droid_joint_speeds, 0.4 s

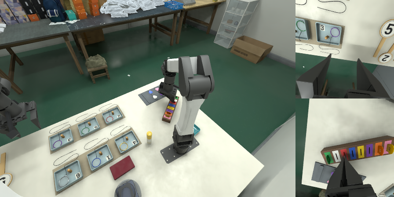R joints -19 8 114 58 90 -58, 304 -425 44, 0 0 -100, -63 78 1, 0. L joints 1 22 76 78 90 4, 399 292 129, 6 0 -100, -5 100 0, 75. Camera -90 -37 644, 60 -32 -74, -47 -88 0

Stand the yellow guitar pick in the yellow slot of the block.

[-0.01, 0.02, 0.00, -0.01, 0.00, 0.00, 0.76, 0.00, 0.00, 0.00, 0.00, 0.00, 0.00, 0.00]
